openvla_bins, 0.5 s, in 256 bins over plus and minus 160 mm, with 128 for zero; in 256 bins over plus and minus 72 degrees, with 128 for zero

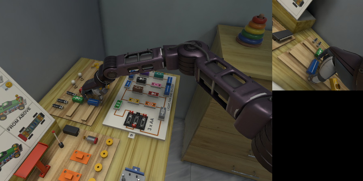R -182 37 705, -2 72 70, -97 -18 16, 37, tips 12 5 104, 12 73 105, 6 36 62, -8 33 56, -18 33 50. Base. Camera 568, 2 -72 -70

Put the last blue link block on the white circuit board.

128 135 135 128 128 128 79 128 135 128 128 120 128 128 128 128 128 128 128 128 128 128 128 128 128
